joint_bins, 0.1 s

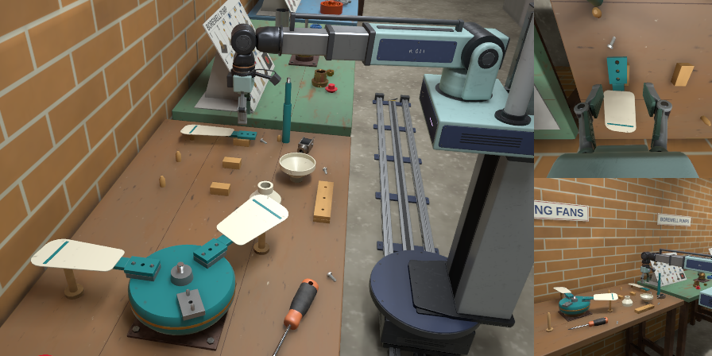R joints -12 92 87 107 1 -92 10, 688 134 969, -1 1 -100, -3 100 1, 62. Torso joints 683. Base. Camera 437 1435 1601, 11 -83 -54, -99 -15 2

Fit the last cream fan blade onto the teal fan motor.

128 127 128 128 128 129 129 164 128 128 128 128
